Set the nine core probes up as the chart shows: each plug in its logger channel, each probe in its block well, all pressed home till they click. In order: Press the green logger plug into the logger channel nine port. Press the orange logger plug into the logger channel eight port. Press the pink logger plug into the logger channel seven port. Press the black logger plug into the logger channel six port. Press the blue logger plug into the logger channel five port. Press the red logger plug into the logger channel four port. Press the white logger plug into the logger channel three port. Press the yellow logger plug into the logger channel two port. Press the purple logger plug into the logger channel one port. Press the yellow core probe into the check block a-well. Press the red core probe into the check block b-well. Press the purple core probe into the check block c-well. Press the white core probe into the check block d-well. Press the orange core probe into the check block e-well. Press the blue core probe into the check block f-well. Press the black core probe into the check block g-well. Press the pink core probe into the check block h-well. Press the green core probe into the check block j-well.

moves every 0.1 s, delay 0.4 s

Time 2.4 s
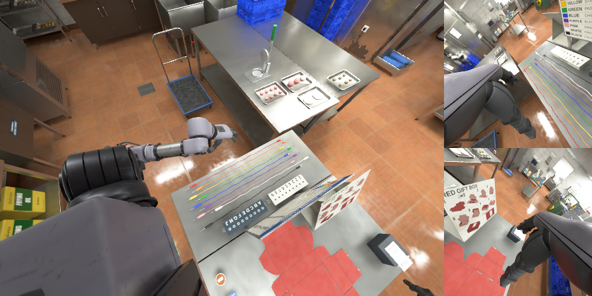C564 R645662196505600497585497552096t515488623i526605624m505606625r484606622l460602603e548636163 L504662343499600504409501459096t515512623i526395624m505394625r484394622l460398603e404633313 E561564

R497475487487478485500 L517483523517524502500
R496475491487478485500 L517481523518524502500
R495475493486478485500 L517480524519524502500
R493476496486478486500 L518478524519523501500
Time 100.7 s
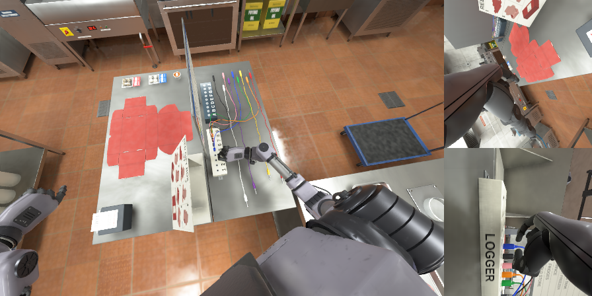C569 R500692320432547556427467439006t514532607i522562609m505544564r488542556l472540551e595646250 L356622251422549538443467425072t515512623i526396624m505456574r489460566l473463559e409614146 E466569

R547497491478507488500
R545498491478507488500m500500501
R543500492478507489500
R542501492478507488500
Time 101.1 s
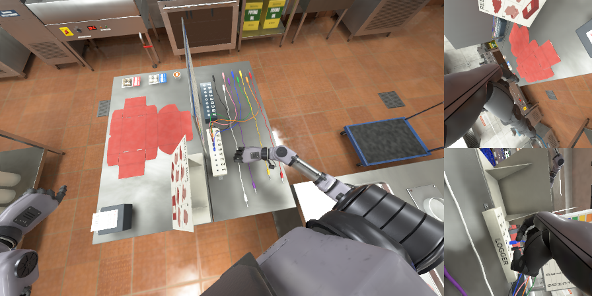C569 R522689314446572544417465457008t515530608i522563610m505544573r489540564l473538558e619631252 L356622251422550538443468425072t515512623i526396624m505456574r489460566l473463559e409614146 E466569

R541503494478507488500
R540504494478507488500
R541506494478507488500
R540508494478507488500
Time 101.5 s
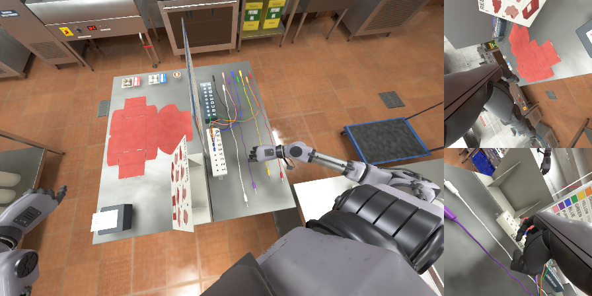C569 R543689310465591522407470477008t515530608i522563610m505544574r489540566l473538559e635608265 L356622251422549538443467425072t515512623i526396624m505456574r489460566l473463559e409614146 E466569

R538511494477507488500
R534513495478507488500
R528515496482505490500
R522517497485504492500
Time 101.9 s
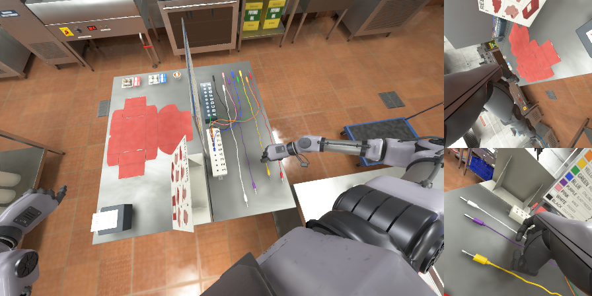C569 R561691306483598494402483495008t515530608i522563610m505544574r489540566l473538559e637588281 L356622251422549538443467425072t515512623i526396624m505456574r489460566l473463559e409614146 E466569

R513516497491502495500
R507515498
R503510499500500499500
R501506500
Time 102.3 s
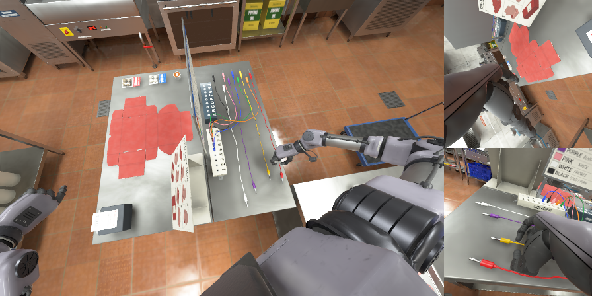C569 R577696303498594465400501507008t515530608i522563610m505544574r489540566l473538559e637593279 L356622251422549538443467425072t515512623i526396624m505456574r489460566l473463559e409614146 E466569

hold
hold
hold
R503503493500503500500
